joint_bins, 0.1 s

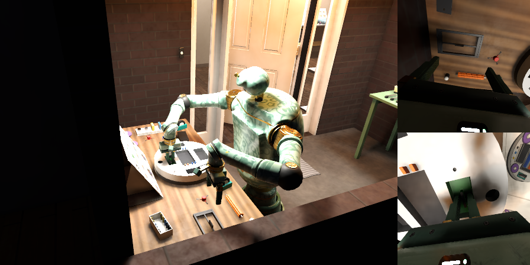R joints 87 44 -87 105 -135 104 -62, 490 -205 65, 0 -1 -100, 100 0 0, 17. L joints 114 58 -99 120 130 -107 91, 438 251 184, 1 0 -100, -10 -100 -1, 110. Torso joints 260. Base. Camera 889 1138 1022, -34 -81 -49, -93 37 3

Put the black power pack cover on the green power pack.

133 129 129 130 130 132 127 42 123 127 128 120 124 130 121 162 128 128 128 128
